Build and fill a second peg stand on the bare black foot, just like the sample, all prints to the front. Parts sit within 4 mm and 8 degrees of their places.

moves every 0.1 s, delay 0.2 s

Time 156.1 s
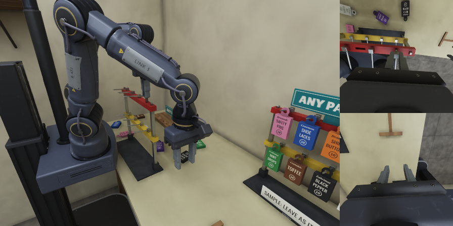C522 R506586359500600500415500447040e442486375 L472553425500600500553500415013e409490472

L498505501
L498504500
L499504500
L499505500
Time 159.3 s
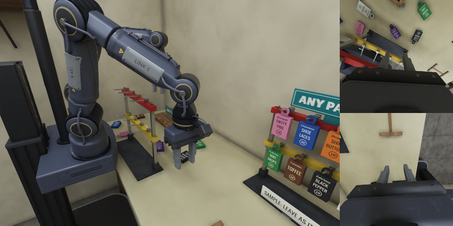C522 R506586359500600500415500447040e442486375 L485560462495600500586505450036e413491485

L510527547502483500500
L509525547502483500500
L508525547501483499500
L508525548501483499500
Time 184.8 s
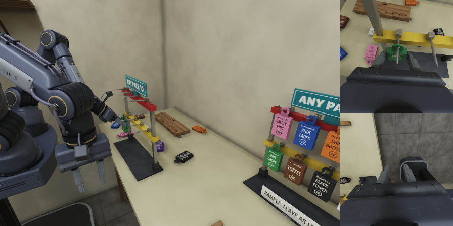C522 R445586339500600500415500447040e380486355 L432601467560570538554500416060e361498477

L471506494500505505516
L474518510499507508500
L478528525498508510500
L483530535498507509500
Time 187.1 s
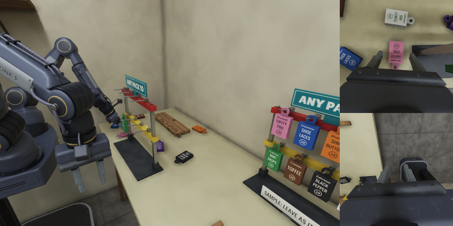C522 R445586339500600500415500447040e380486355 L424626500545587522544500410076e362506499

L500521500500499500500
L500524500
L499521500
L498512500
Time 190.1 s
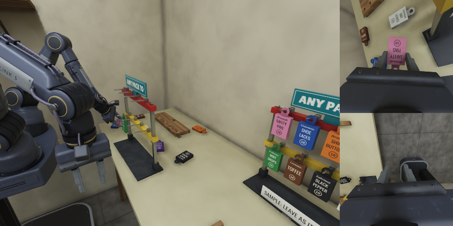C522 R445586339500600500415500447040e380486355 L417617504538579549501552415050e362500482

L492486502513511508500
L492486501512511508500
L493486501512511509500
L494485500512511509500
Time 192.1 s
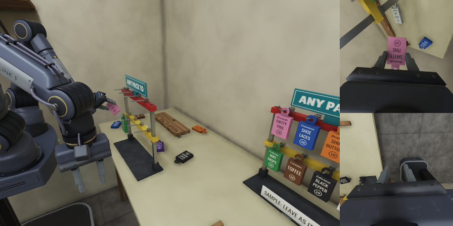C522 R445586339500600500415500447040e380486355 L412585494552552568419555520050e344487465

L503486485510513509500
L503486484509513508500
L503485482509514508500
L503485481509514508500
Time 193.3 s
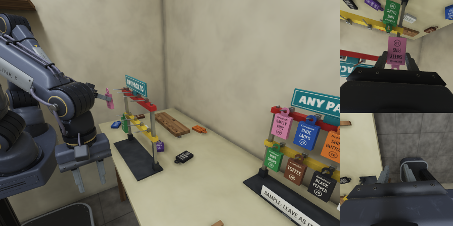C522 R445586339500600500415500447040e380486355 L419566466571550550439507579050e329482465

L508497493503505502500
L502498499501502501500
hold
hold
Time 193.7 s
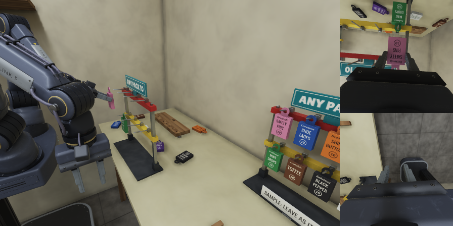C522 R445586339500600500415500447040e380486355 L422564461573550546447500585050e330482464

hold
hold
L502501503
L507502506
L510502508
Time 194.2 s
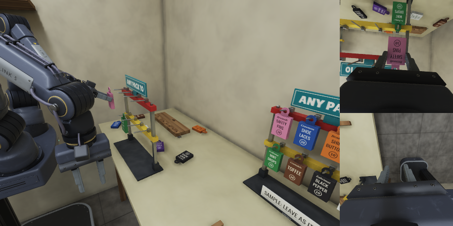C522 R445586339500600500415500447040e380486355 L423565462573551546447500585050e330482464

L511501509
L511500509
L511500508
L510501508
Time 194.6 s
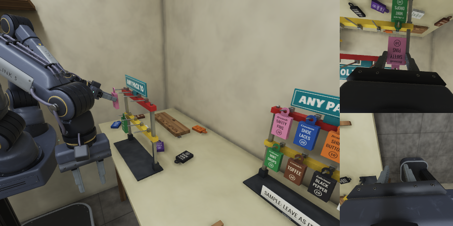C522 R445586339500600500415500447040e380486355 L429565465573551546447500585050e334483465

L509501507
L507501506
L504502504
L501502502
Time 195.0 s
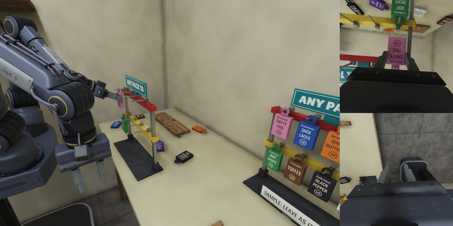C522 R445586339500600500415500447040e380486355 L433566468573551546447500585050e337484465

hold
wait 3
L499499500500500500510
hold
hold
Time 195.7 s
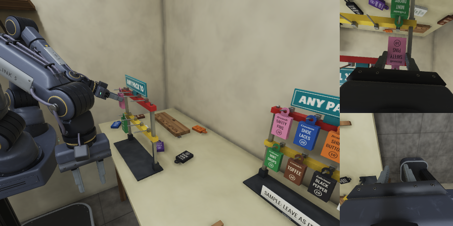C522 R445586339500600500415500447040e380486355 L434567468573551546447500585050e338484465

hold
hold
hold
hold
L498499501
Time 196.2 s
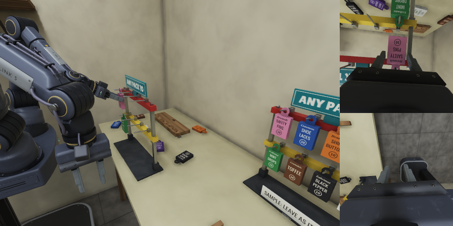C522 R445586339500600500415500447040e380486355 L434567468573551546447500585060e338484465

hold
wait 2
L487496494
L476494487499499500500e484494496
L467498487496496500500
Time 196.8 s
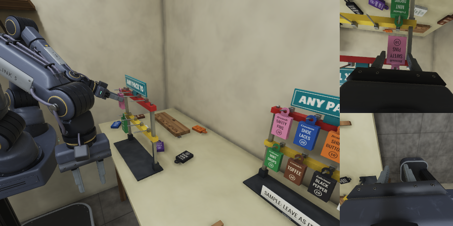C522 R445586339500600500415500447040e380486355 L432566467573551546447500585060e336484465

L464506493492493501516
L467518506489491501500
L472527518487489502500
L477531525485488502500
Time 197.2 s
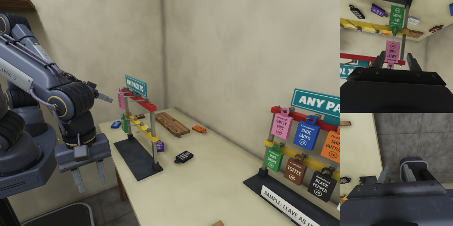C522 R445586339500600500415500447040e380486355 L418569465569556546440508579060e329481466

L482530528485488503500
L487528529486489503500
L490528530486488503500
L493527530486488504500
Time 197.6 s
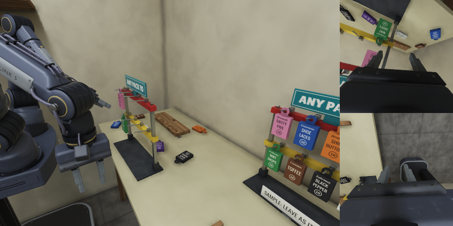C522 R445586339500600500415500447040e380486355 L410584478556570543425522562076e331482471

L497525530487488504500
L501523530487488504500
L504522531486488504500
L509520529487488504500
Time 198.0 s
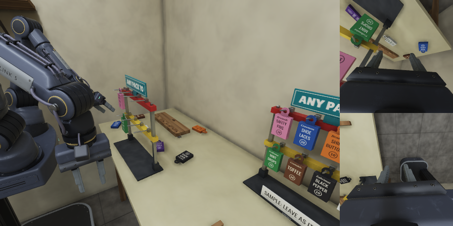C522 R445586339500600500415500447040e380486355 L410595491544582537413527541076e337485478

L513520528488488505500
L517518526488488505500
L520516524488488505500
L524516522488487505500
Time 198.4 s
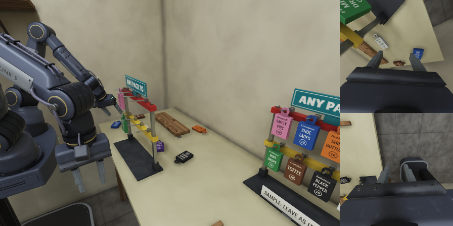C522 R445586339500600500415500447040e380486355 L416603502532590529406527522076e346491489

L527515519488487506500
L530514517489486506500
L532514515490486506500
L535516512490486506500
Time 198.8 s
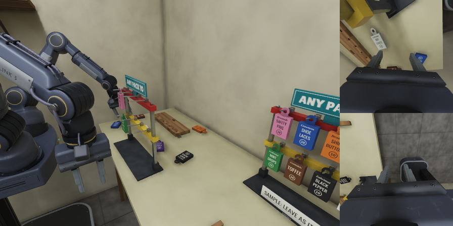C522 R445586340500600500415500447040e380486355 L428610510519597518402519498076e357503501

L537517510490486505500
L537519508492486505500
L536521506493486505500
L529524503494487505500
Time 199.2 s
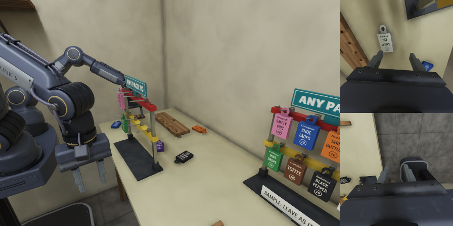C522 R445586340500600500415500447040e380486355 L444618515506600506403508475076e372522505

L518523502496490503500
L508514501498494501500
hold
hold
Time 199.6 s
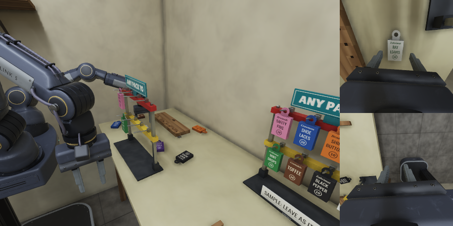C522 R445586340500600500415500447040e380486355 L454628515499600500408499460076e381540503

hold
hold
hold
L500510500
L501520500
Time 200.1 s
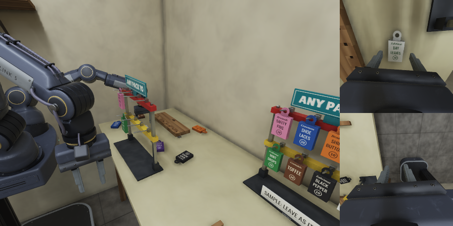C522 R445586339500600500415500447040e380486355 L454628515500600500408500461076e381540503

L500525500
L499521500
L499512500
hold
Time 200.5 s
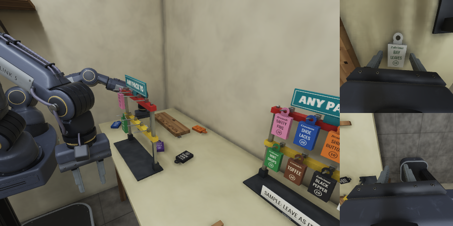C522 R445586339500600500415500447040e380486355 L454638515499600500408499461076e383547503

hold
L498498500500499499470
hold
L499499500500500500500
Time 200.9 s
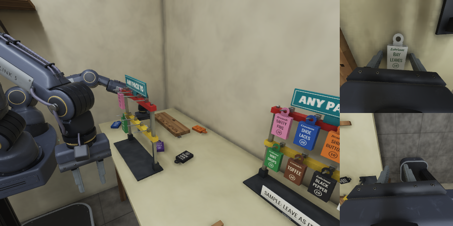C522 R445586339500600500415500447040e380486355 L454638515500600500408500460076e383547503

hold
hold
hold
hold
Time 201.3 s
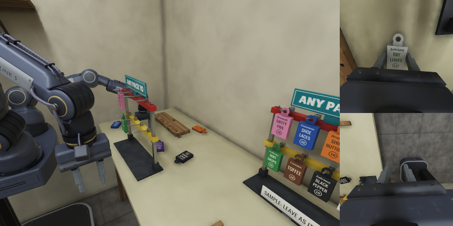C522 R445586339500600500415500447040e380486355 L454638515500600500408500460051e383547503

hold
L498485500499499499495
L496472500498497497500
L487466497495493494500
L476469495491489491500
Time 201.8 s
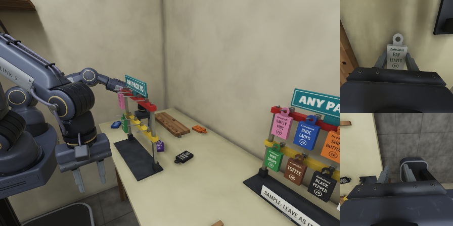C522 R445586339500600500415500447040e380486355 L453630515503600498410502457050e381542504

L467475493490487490500
L461483490490487490500
L460489486491487490500
L460492484492487490500
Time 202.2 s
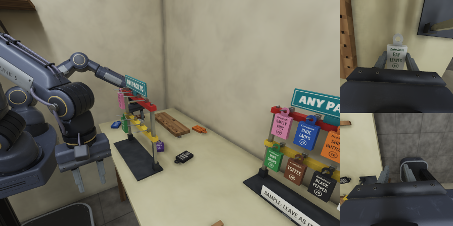C522 R445586340500600500415500447040e380486355 L439621511520597486421508440050e365521513

L461494481492487490500
L463495478492486490500
L466496473492486490500
L469496469493486490500
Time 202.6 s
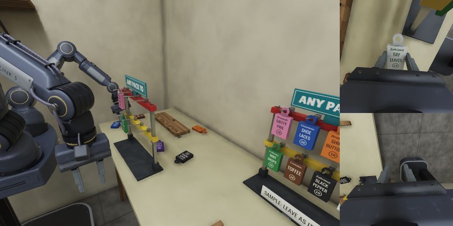C522 R445586340500600500415500447040e380486355 L424619504536591481434511425050e349509517

L475496466494486490500
L481495462494486490500
L487494458494485490500
L493494457495485489500
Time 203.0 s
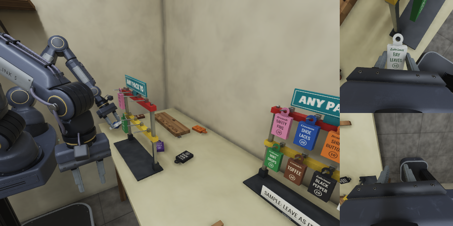C522 R445586340500600500415500447040e380486355 L413617489553583482454511412050e343502515

L500493457496486489500e526499475
L504492457497486489500e531503471
L509491458498485489500e536506465
L512491458498485489500e538509458
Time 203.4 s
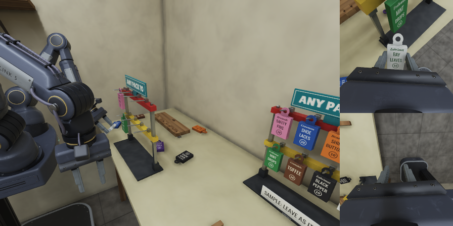C522 R445586340500600500415500447040e380486355 L412614470569572491476510403050e353501503

L515490460498485488500e536511453
L517490460499485488500e533513450
L519490461500486488500e528515448
L521490462500486487500e523517447
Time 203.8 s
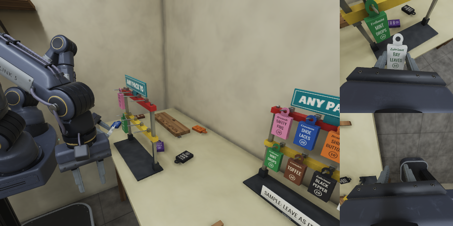C522 R445586339500600500415500447040e380486355 L419610452580559506501509400050e368506483

L522489463500486487500e518519448
L522489464501487487500e514520450
L524489465502487486500e512523452
L525489467503488486500
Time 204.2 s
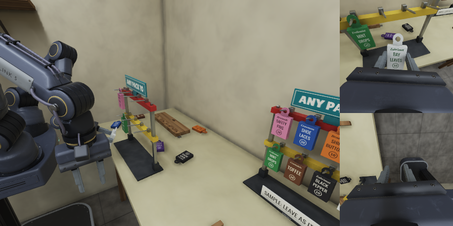C522 R445586339500600500415500447040e380486355 L430606433587540527526507404050e376513460

L526490468504489486500
L528490469504490485500
L530490472504490484500
L530491477505491485500
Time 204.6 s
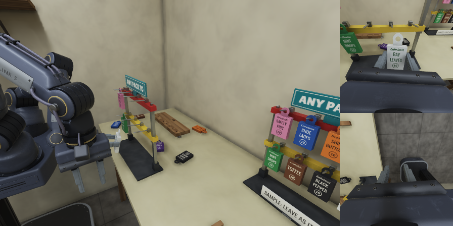C522 R445586339500600500415500447040e380486355 L441602420588522542542504410050e378525440

L528494486505494487500
L523496495504496489500
L512498500
hold
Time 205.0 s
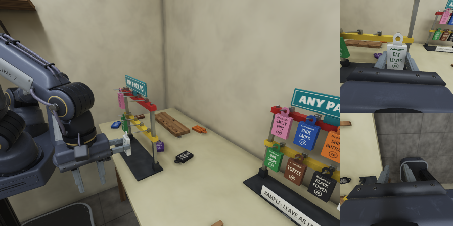C522 R445586339500600500415500447040e380486355 L453600413585501553553500415050e379539428

L500498501500501499500
L500499501500500499500
hold
hold
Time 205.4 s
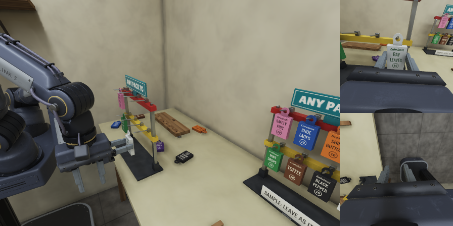C522 R445586339500600500415500447040e380486355 L454600413585500553553500415050e379540427

L503500504
L508501507
L510502508
L511501508
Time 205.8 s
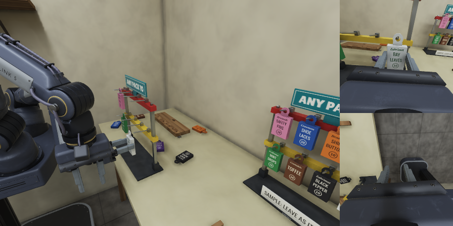C522 R445586339500600500415500447040e380486355 L456600415585500553553500415050e380541428

L512500509
L511500509
L510500508
L509501507
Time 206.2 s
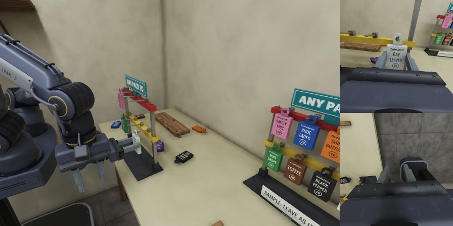C522 R445586339500600500415500447040e380486355 L461601418585500553553500415050e381543430

L507502506
L504502504
L502502502
hold
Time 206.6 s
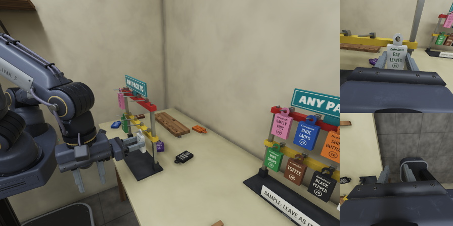C522 R445586339500600500415500447040e380486355 L465602421585500553553500415050e382544432

hold
L498498500
L498498500500500500510
hold
hold
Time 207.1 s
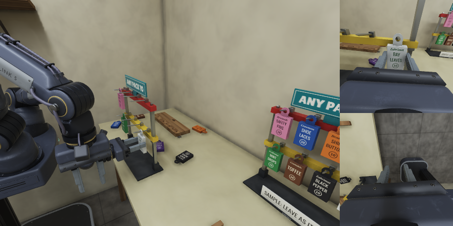C522 R445586339500600500415500447040e380486355 L465602421585500553553500415050e383544432

hold
hold
hold
hold
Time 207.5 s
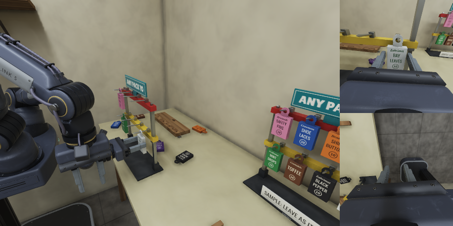C522 R445586339500600500415500447040e380486355 L465602421585500553553500415060e383544432

hold
L488496493
L476493486499500501500
L467492485496498503500
L465495492493495506516
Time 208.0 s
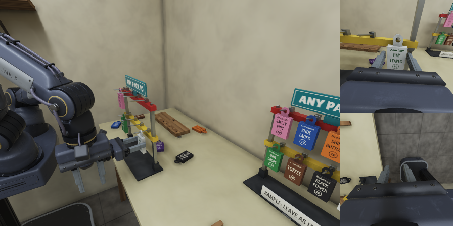C522 R445586339500600500415500447040e380486355 L460601418585501553553500415060e381542430

L462498505489494509500
L461500519487493510500
L463503530487492511500
L465506535486491511500e503478540
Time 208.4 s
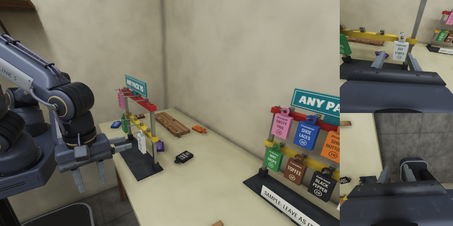C522 R445586339500600500415500447040e380486355 L444600419580519557559495420076e379531435

L467507540486490511500
L469508543486490511500
L470508544486491511500
L470509545486491511500
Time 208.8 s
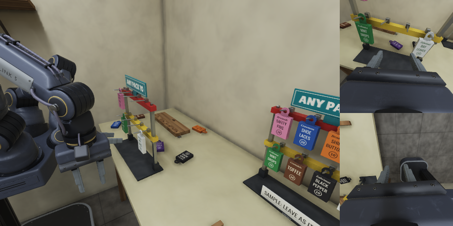C522 R445586339500600500415500447040e380486355 L431603435567543560570490429076e380521453

L471509547486490510500
L472509548486490510500e488488557
L473509549486490510500
L475509548486490509500
